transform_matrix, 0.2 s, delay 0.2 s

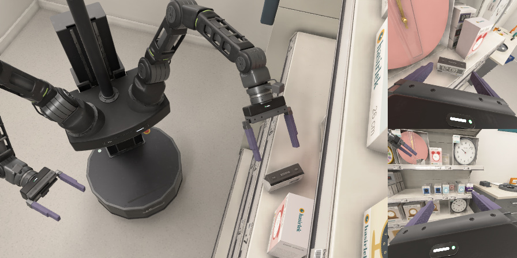R 451 -269 1084, 81 58 -7, 58 -78 24, 110. L 663 337 1285, 82 -8 -57, -10 -100 0, 110. Camera 937 -72 2115, -46 24 -86, 46 89 0
right matrix: -0.083 0.582 0.809 0.451 0.231 -0.778 0.584 -0.269 0.969 0.236 -0.069 1.084; gripper: 0.110
left matrix: 0.566 -0.099 0.818 0.663 -0.056 -0.995 -0.081 0.337 0.822 0.000 -0.569 1.285; gripper: 0.110

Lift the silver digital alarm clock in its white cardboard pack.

right matrix: -0.084 0.582 0.809 0.452 0.231 -0.778 0.584 -0.269 0.969 0.236 -0.069 1.084
left matrix: 0.565 -0.098 0.819 0.700 -0.056 -0.995 -0.080 0.336 0.823 0.000 -0.568 1.262
